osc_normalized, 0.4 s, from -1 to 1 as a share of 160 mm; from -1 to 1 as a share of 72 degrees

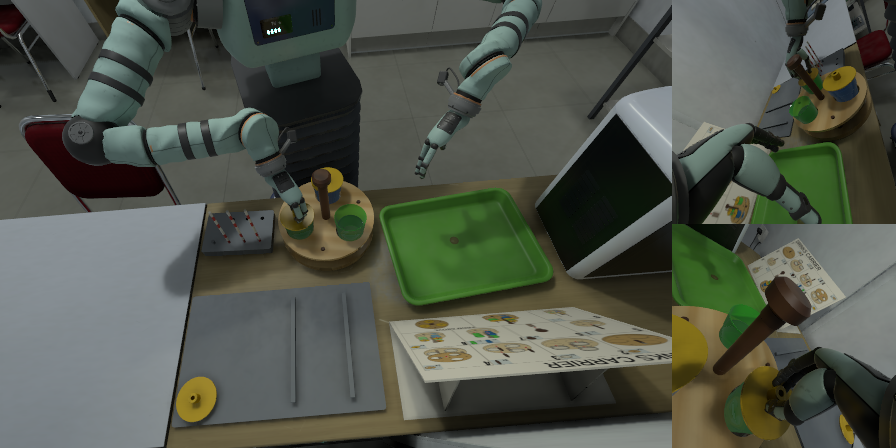R 393 -119 135, 2 -2 -100, 97 24 1, 16, tips 13 24 104, 20 52 106, 6 53 106. L 412 204 202, 0 0 -100, -49 87 0, 81, tips 13 10 103, 17 -88 105, 3 -90 106. Base. Camera 829 -149 756, -51 14 -85, 33 94 -4

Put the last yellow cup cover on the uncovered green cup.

[0.120, -0.134, 0.164, 0.000, 0.000, -0.028, 0.31, -0.001, -0.022, 0.000, 0.000, 0.037, 0.000, 0.000, 0.042, 0.000, 0.000, 0.000, 0.000, 0.000, 0.000, 0.000, -1.00, 0.000, 0.000, 0.000, 0.000, 0.000, 0.000, 0.000, 0.000, 0.000, 0.000, 0.000, 0.000]
